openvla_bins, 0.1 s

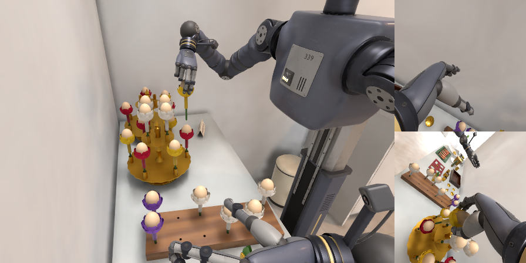R -40 -159 818, -21 91 37, 15 40 -90, 45, tips 15 16 125, 24 75 126, 6 77 125, -10 41 59, -22 41 54. L 15 135 319, -75 -24 62, 67 -29 69, 96, tips 15 12 123, 21 -106 124, 4 -106 125, -13 -107 122, -28 -104 102. Base. Camera 691, 3 -85 -53

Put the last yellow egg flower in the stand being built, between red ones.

117 116 139 128 138 134 79 128 128 128 128 128 128 128 128 128 128 128 128 128 128 128 128 128 128 128 128 128 255 128 128 128 128 128 128 128 128 128 128 128 128 128 128 128 128 128 128
